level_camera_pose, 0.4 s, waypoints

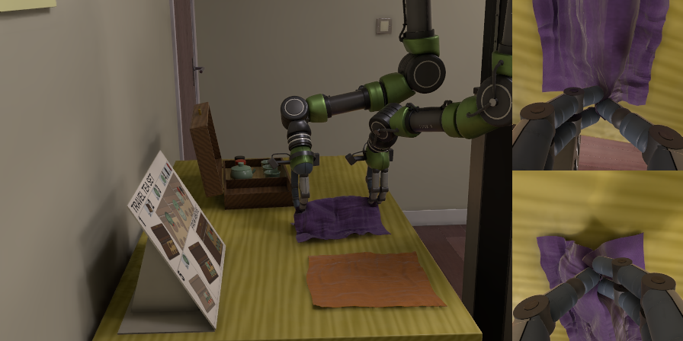R 101 541 1566, 0 100 0, -15 0 99, 0, tips 0 -7 146, 12 4 147, -12 5 147. L 294 541 1595, -3 100 5, -16 -5 99, 0, tips 0 8 145, 12 -3 146, -12 -4 146. Base. Camera 619, -1 27 96, 100 3 0
R525635641500600500485500599000t500500500i500500500m500500500 L573635649497600505484495599000t500500500i500500500m500500500 B500500500

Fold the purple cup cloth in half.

R524618655501600500497500600000t500517492i500488494m500487494 L575618656487596526499474596000t500485493i500512495m500511495
